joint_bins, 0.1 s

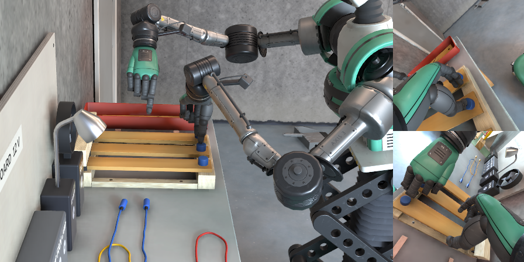R joints 83 19 -52 69 -91 89 130, 579 -20 930, 0 -1 -100, -6 100 -1, 40, tips 15 9 124, 15 85 126, 6 43 74, -10 40 66, -22 39 60. L joints 55 32 -41 111 76 -87 -29, 447 34 875, 1 1 -100, -5 100 1, 32, tips 14 -23 123, 24 -70 125, 7 -70 125, -10 -41 65, -21 -39 59. Torso joints 185. Base. Camera 474 1411 1464, -1 -92 -39, -100 -1 5

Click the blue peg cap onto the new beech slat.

128 128 128 128 128 128 128 107 128 128 128 128 128 128 128 128 128 128 128 128 128 128 128 128 128 128 128 128 128 128 84 128 128 128 128 128 128 128 128 128 128 128 128 128 128 128 128 128 128 128
